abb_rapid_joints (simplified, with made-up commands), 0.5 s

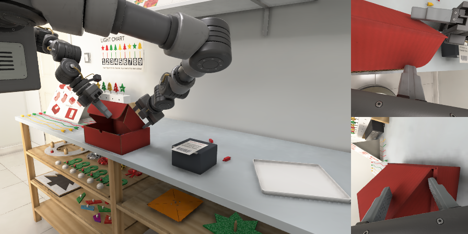R joints 76 39 -110 97 -8 4 -42, 572 -82 923, 28 80 -54, 20 -60 -78, 68. L joints 87 15 -107 123 -48 -43 -11, 452 -25 956, 40 -49 -77, -32 -87 39, 0. Torso joints 787. Base. Camera -158 -708 1149, 83 51 -22, 52 -85 1
T_ROB_R: MoveAbsJ [76.4,39.1,-109.9,97.2,-7.6,3.9,-42.0], v10, fine, tool0;
T_ROB_R: g_MoveTo 68.5;
T_ROB_L: MoveAbsJ [86.6,15.3,-106.7,123.0,-47.8,-42.6,-10.6], v10, fine, tool0;
T_ROB_L: g_MoveTo 0.0;
Set_torso [786.7];
Set_base [0.0,0.0,0.0];

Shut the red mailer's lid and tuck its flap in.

T_ROB_R: MoveAbsJ [72.2,40.9,-111.1,102.7,0.9,-6.0,-58.0], v50, fine, tool0;
T_ROB_R: g_MoveTo 69.7;
T_ROB_L: MoveAbsJ [81.6,14.9,-108.2,118.4,-44.4,-44.7,-16.7], v80, fine, tool0;
